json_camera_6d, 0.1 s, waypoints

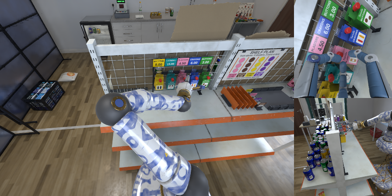R 243 -98 741, 32 -50 80, -12 82 56, 17, tips 0 -13 132, 21 12 146, -11 6 133. Base. Camera 682, 0 -68 -73
{"arm": {"position": [0.243, -0.098, 0.741], "rotation": [0.940, 0.273, -0.206, -0.115, 0.821, 0.559], "gripper": 0.017, "thumb": [0.000, -0.013, 0.132], "index": [0.021, 0.012, 0.146], "middle": [-0.011, 0.006, 0.133]}, "base": [0.000, 0.000, 0.000]}

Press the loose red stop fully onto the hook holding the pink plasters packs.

{"arm": {"position": [0.243, -0.105, 0.747], "rotation": [0.940, 0.272, -0.206, -0.115, 0.821, 0.559], "gripper": 0.017, "thumb": [0.000, -0.012, 0.132], "index": [0.020, 0.012, 0.145], "middle": [-0.011, 0.006, 0.133]}, "base": [0.001, 0.000, 0.000]}
